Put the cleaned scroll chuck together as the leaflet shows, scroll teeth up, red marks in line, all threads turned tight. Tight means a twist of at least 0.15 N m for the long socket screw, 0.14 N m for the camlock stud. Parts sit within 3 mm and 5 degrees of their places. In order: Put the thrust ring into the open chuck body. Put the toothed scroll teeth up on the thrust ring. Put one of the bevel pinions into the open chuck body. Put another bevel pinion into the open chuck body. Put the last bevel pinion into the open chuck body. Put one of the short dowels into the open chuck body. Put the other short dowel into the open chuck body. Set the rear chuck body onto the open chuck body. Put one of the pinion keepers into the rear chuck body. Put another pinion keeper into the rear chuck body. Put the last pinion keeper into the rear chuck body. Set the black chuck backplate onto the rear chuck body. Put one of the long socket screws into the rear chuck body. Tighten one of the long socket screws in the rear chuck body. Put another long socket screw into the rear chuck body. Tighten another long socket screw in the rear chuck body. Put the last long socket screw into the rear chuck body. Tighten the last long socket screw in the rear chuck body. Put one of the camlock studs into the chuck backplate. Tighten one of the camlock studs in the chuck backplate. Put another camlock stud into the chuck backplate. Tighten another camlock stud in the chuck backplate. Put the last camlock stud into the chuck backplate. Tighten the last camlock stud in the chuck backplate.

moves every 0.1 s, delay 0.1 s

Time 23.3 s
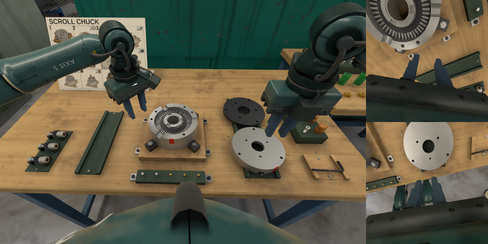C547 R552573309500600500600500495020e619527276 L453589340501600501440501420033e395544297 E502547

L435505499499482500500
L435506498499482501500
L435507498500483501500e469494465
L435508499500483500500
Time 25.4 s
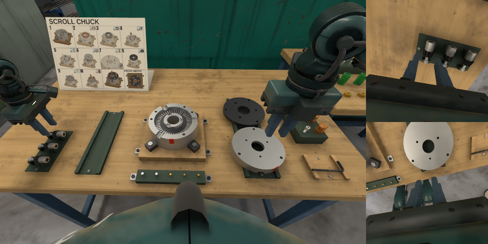C547 R552573309500600500600500495020e619526276 L386607338500600500498500400033e370544265 E502547

L500516500
L500511500
L500505500
hold
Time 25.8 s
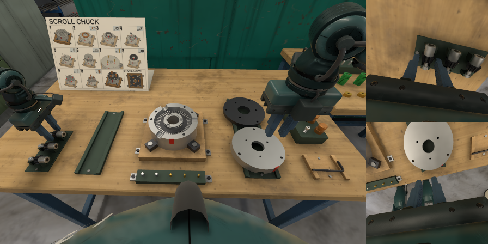C547 R552573309500600500600500495020e619526276 L386612337500600500497500400033e371546265 E502547

hold
L500500500500500500467
hold
hold
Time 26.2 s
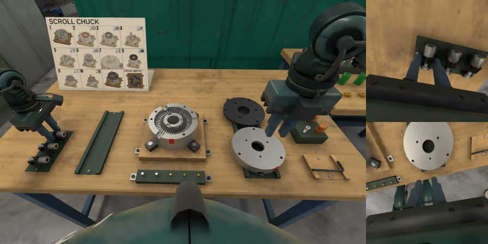C547 R552573309500600500600500495020e619526276 L386612337500600500497500400024e371546265 E502547

hold
L500499500
L500493500
L501485500
L510475500
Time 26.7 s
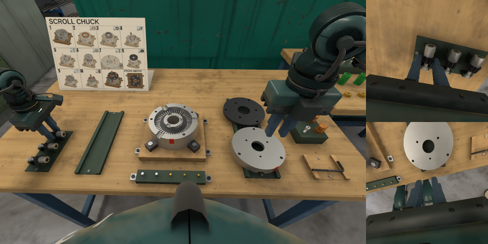C547 R552573309500600500600500495020e619526276 L386611337500600500497500400024e371545265 E502547

L523469500
L540469501
L554473502e508496518
L561478501e513496526
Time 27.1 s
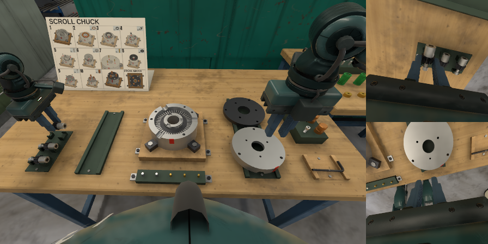C547 R552573309500600500600500495020e619526276 L399599338500600500497500400024e372543269 E502547

L564481501
L565485501
L565487502
L565489501
